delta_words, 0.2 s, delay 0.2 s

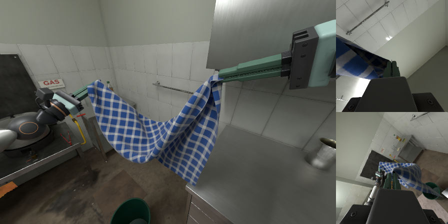R 128 45 258, -74 31 60, 49 86 16, 2. L -288 114 447, 42 -30 86, -86 -45 26, 2. Head -5 28. Camera 1429, 0 47 88, 100 0 0

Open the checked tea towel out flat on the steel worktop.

R right 14 down 52 near 4 tipaway 1 ccw 3 tipright 8 close 2 L right 14 up 99 near 12 cw 4 tipleft 9 close 2
